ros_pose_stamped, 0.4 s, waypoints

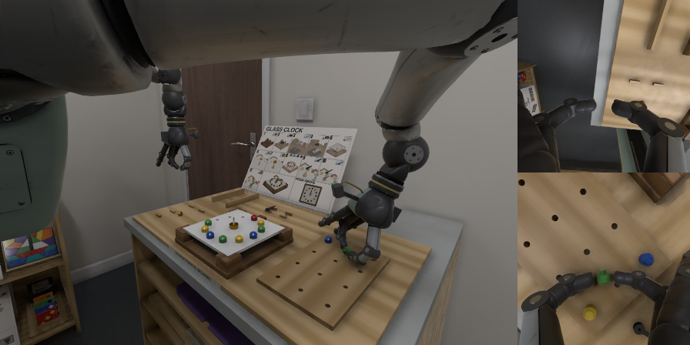R 554 -252 23, -28 29 -91, 62 78 6, 22, tips 0 -21 129, 23 101 131, 0 19 131, -23 98 133. L 486 324 126, 0 -1 -100, 7 -100 1, 18, tips 0 19 129, 23 -103 129, 0 -17 130, -23 -102 129. Base. Camera 93 -452 303, 69 69 -22, 71 -71 0
right_pose: {position: {x: 0.5536, y: -0.2520, z: 0.0233}, orientation: {x: -0.317, y: -0.925, z: -0.095, w: 0.184}}
right_gripper: {position: 0.0222}
right_thumb: {thumb_x: 0.0000, thumb_y: -0.0210, thumb_z: 0.1288}
right_index: {index_x: 0.0230, index_y: 0.1010, index_z: 0.1307}
right_middle: {middle_x: 0.0000, middle_y: 0.0189, middle_z: 0.1306}
right_ring: {ring_x: -0.0230, ring_y: 0.0977, ring_z: 0.1334}
left_pose: {position: {x: 0.4855, y: 0.3237, z: 0.1260}, orientation: {x: 0.999, y: 0.033, z: -0.002, w: 0.003}}
left_gripper: {position: 0.0180}
left_thumb: {thumb_x: 0.0000, thumb_y: 0.0191, thumb_z: 0.1290}
left_index: {index_x: 0.0230, index_y: -0.1026, index_z: 0.1290}
left_middle: {middle_x: 0.0000, middle_y: -0.0166, middle_z: 0.1302}
left_ring: {ring_x: -0.0230, ring_y: -0.1023, ring_z: 0.1293}
base: {forward: 0.0000, left: 0.0000, turn_left: 0.000}

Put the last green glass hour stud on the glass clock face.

right_pose: {position: {x: 0.5534, y: -0.2519, z: 0.0235}, orientation: {x: -0.317, y: -0.925, z: -0.095, w: 0.184}}
right_gripper: {position: 0.0123}
right_thumb: {thumb_x: 0.0000, thumb_y: -0.0166, thumb_z: 0.1288}
right_index: {index_x: 0.0230, index_y: 0.1032, index_z: 0.1285}
right_middle: {middle_x: 0.0000, middle_y: 0.0144, middle_z: 0.1306}
right_ring: {ring_x: -0.0230, ring_y: 0.1019, ring_z: 0.1293}
left_pose: {position: {x: 0.4853, y: 0.3236, z: 0.1262}, orientation: {x: 0.999, y: 0.033, z: -0.002, w: 0.003}}
left_gripper: {position: 0.0179}
left_thumb: {thumb_x: 0.0000, thumb_y: 0.0190, thumb_z: 0.1290}
left_index: {index_x: 0.0230, index_y: -0.1027, index_z: 0.1289}
left_middle: {middle_x: 0.0000, middle_y: -0.0161, middle_z: 0.1304}
left_ring: {ring_x: -0.0230, ring_y: -0.1029, ring_z: 0.1287}
base: {forward: -0.0001, left: 0.0001, turn_left: 0.000}
